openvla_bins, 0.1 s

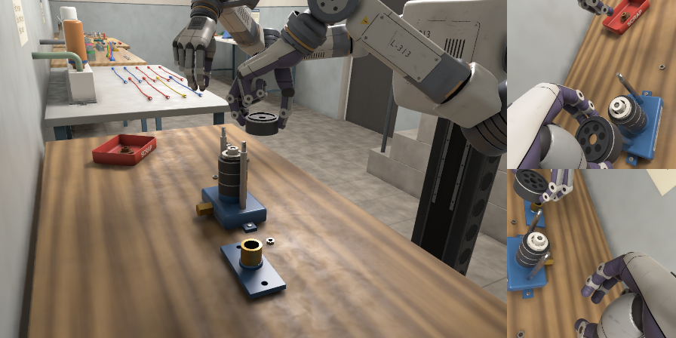R -113 -188 818, -3 92 38, -25 36 -90, 26, tips 15 27 124, 24 67 125, 6 67 125, -10 40 66, -21 39 60. L 16 -87 648, -2 92 39, 94 15 -31, 51, tips 15 -14 124, 24 -79 125, 6 -80 125, -10 -42 56, -22 -42 51. Base. Camera 1136, 3 -92 -38

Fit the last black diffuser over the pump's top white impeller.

128 128 128 128 128 128 69 128 128 128 128 128 128 128 128 128 128 128 128 128 128 128 117 125 139 128 128 128 95 128 128 128 128 128 128 128 128 128 128 128 128 128 128 128 128 128 128
